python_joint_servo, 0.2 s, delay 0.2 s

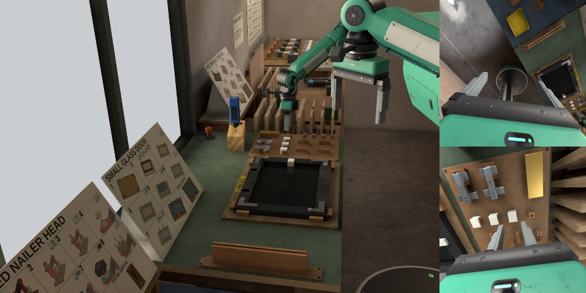R joints 82 75 -110 102 -98 64 44, 491 -484 78, 0 0 -100, -24 -97 0, 38. L joints 119 74 -92 111 -72 111 -106, 463 420 467, -1 0 -100, 56 -83 0, 110. Torso joints 728. Base. Camera 746 1369 821, 2 -91 -41, -100 0 -6
right.servo_j([1.437, 1.306, -1.918, 1.785, -1.717, 1.113, 0.760])
right.gripper.move(0.038)
left.servo_j([2.069, 1.286, -1.600, 1.935, -1.262, 1.937, -1.846])
left.gripper.move(0.110)
torso.move(0.728)
base.move(0.000, 0.000, 0.000)

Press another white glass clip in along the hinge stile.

right.servo_j([1.417, 1.295, -1.923, 1.773, -1.730, 1.089, 0.768])
left.servo_j([2.069, 1.287, -1.600, 1.936, -1.262, 1.937, -1.846])
